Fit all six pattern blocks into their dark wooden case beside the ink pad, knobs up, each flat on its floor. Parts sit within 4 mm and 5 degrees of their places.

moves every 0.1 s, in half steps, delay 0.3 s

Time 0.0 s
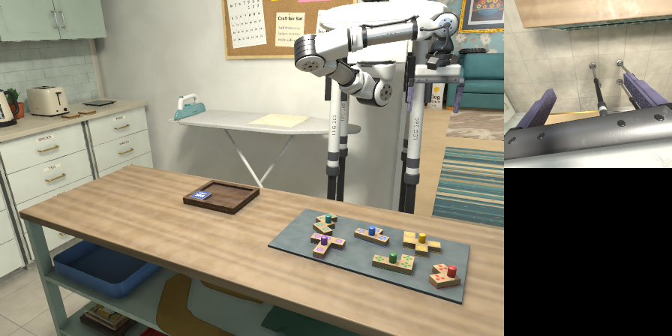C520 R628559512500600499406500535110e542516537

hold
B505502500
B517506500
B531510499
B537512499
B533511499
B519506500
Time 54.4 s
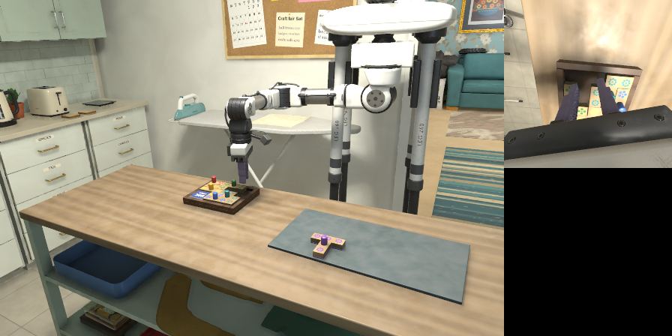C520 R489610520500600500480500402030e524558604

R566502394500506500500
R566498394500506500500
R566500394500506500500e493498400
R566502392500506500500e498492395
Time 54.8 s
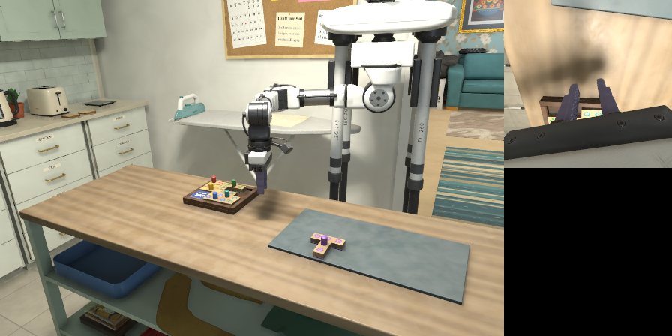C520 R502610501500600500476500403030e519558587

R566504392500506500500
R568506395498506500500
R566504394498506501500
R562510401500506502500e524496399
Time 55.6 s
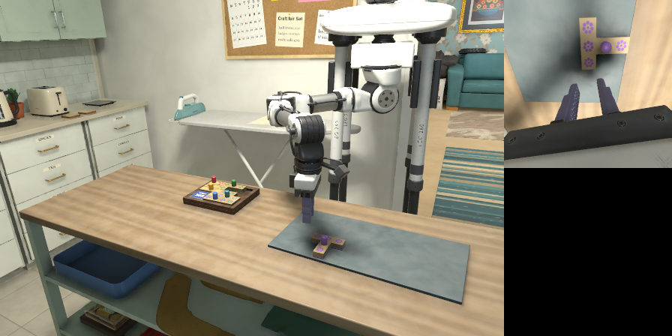C520 R530611457500600500467500406030e521558544

hold
hold
hold
hold
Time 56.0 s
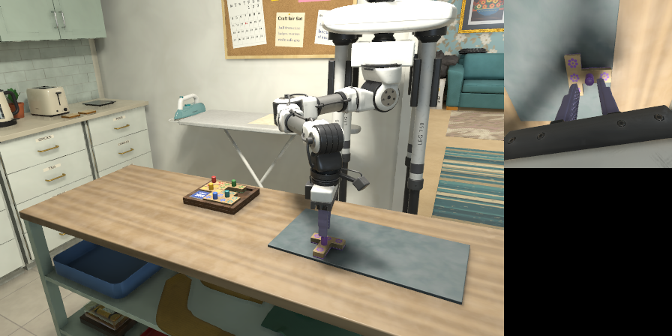C520 R538614444500600500465500406030e525559533

R498518500
R496536499
R496540499502502500500
R500532500502502500470
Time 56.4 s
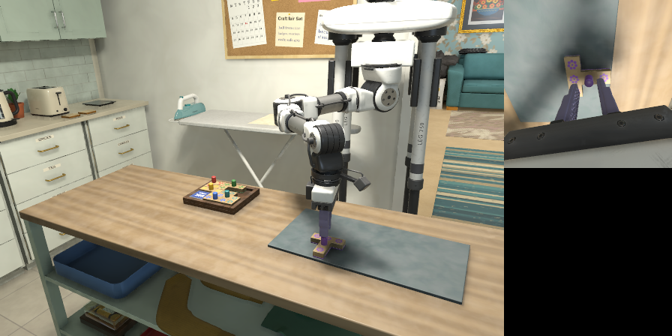C520 R538614443500600500465500406030e525559533

R502518500
hold
hold
hold
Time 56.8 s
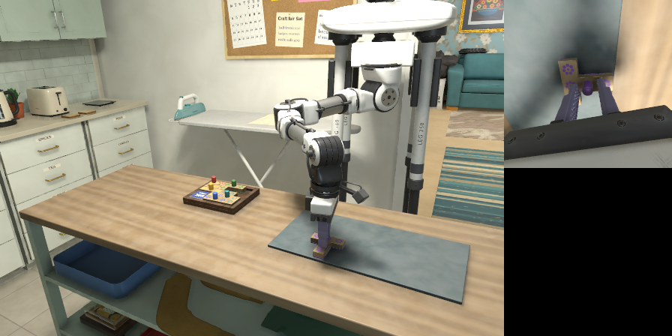C520 R538621443500600500464501407030e526563533

hold
hold
hold
R500498500
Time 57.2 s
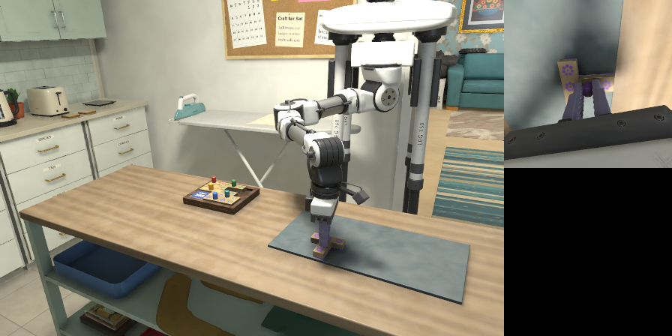C520 R538622443500600500464500407015e526563533

R500482500e498482500
R498462500
R495444505500502500500
R491438514500506500500
R481448530500516500500
R469464546500524500500
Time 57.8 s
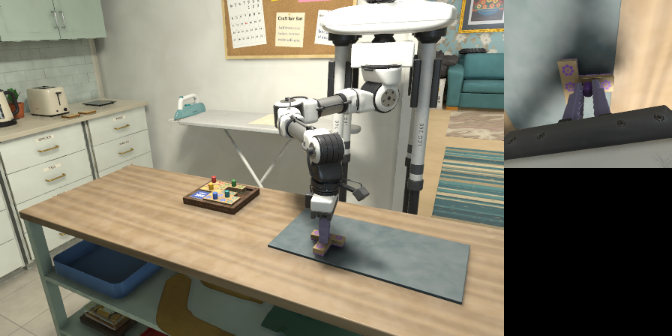C520 R538618443500600500464500407015e525560533

R456482566500534500500e476488566
R446492580500542500500
R442498591500546500500
R439502595500548498500
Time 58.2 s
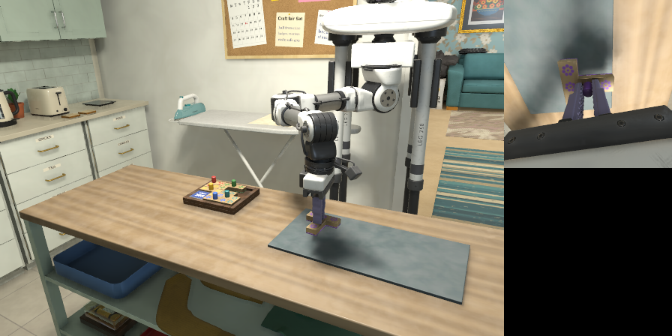C520 R534607449500600500455500411015e523556539

R437500594502550499500e489502592
R437500596502550500500e493494591
R439500597502550500500
R439500597500550500500
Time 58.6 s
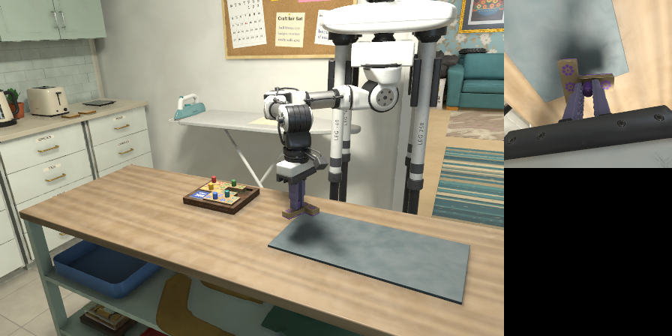C520 R522607467500600499429499430015e518556557

R437498594500550500500
R437500596502548500500e512502581
R439502597502548500500e515494577
R439504597500550500500
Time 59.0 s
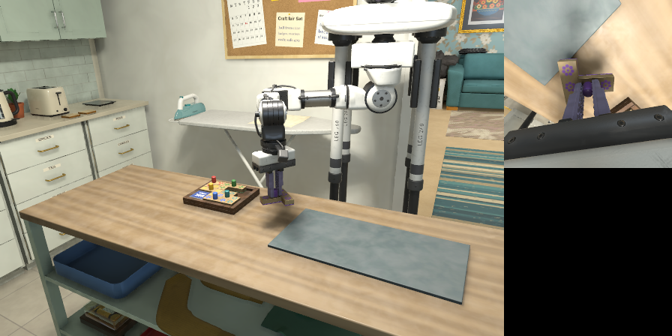C520 R509607487500600500408500460015e518557577

R437506596500550500500
R437506592500548500500
R446508584502544500500e518502547
R455508570502536500500e516500539
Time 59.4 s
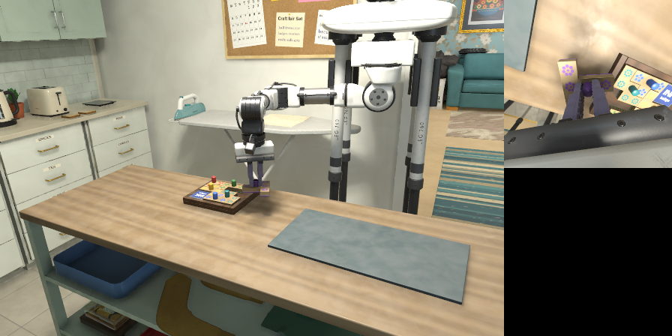C520 R496607507500600500400500495015e521557594

R466508550500526500500e511498525
R478510532500516500500
R490502516500508500500
hold
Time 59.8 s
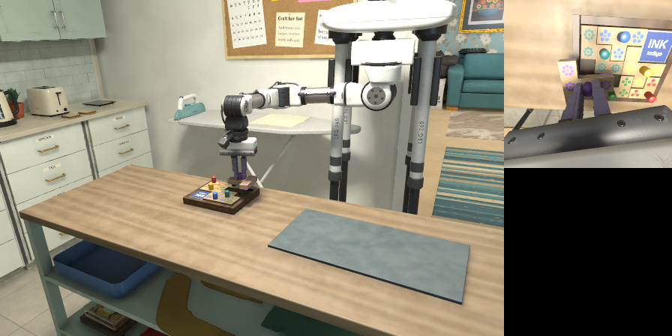C520 R484608524500600500404500526015e524558605

hold
R500500498
R500504498
R500516498
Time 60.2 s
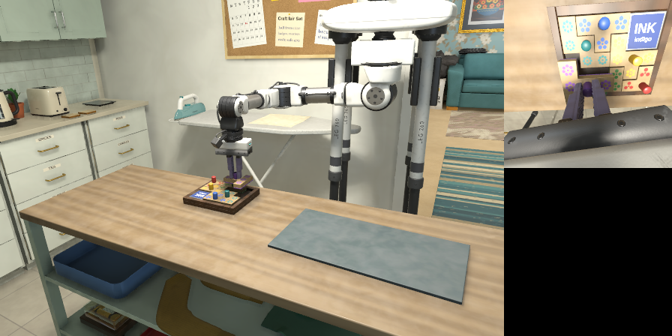C520 R481610529500600500406500534015e526558607

R500530498500502500500
R500538498
R500536498
R500528500
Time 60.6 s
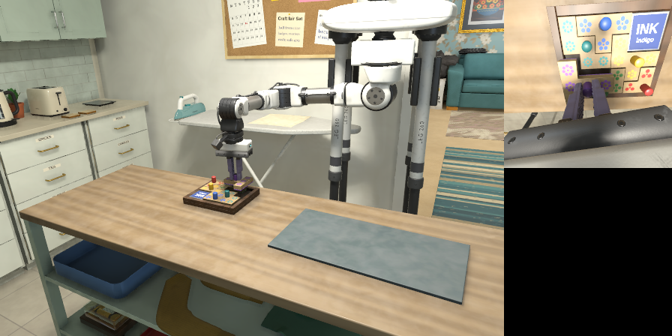C520 R481612529500600500406500534015e526559607

R500522500
R500516500
R500510500
hold
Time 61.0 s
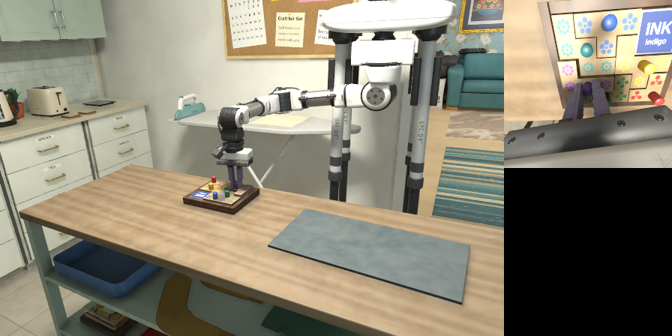C520 R481618528500600500406500535015e526563607

R500502500
hold
hold
R500502500500500500510
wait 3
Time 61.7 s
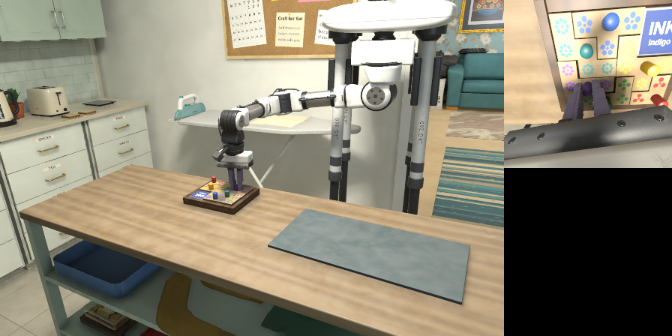C520 R481620528500600500406500534015e526565607

R500488500
R500468500e498478501
R500444500500500500520e497464503
R500426500
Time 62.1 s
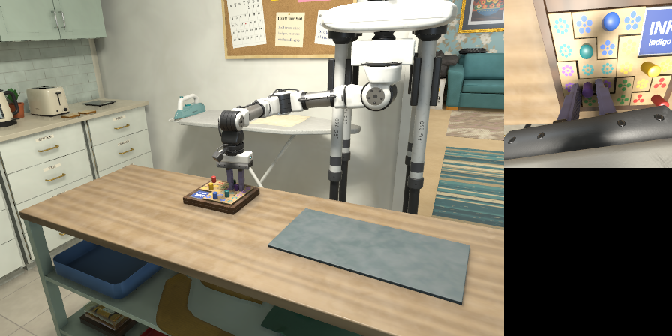C520 R481620528500600500406500534025e526565607

R500418500500500500522
R498422500
R500438500
R500456500e497472493
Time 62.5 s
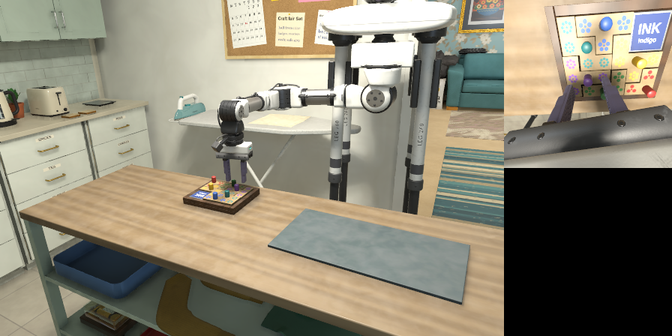C520 R481610528500600500406500534045e525559607

R500474500
hold
hold
hold
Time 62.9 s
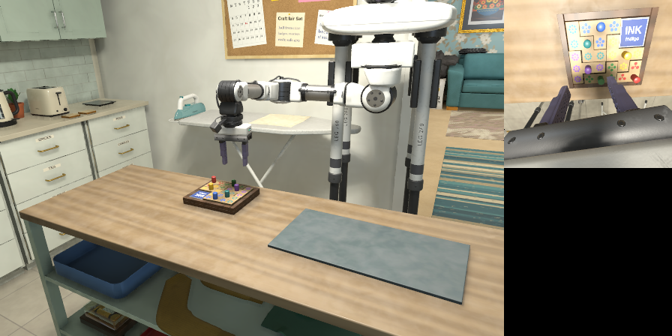C520 R481597528500600500406500534060e525552606

hold
hold
hold
hold
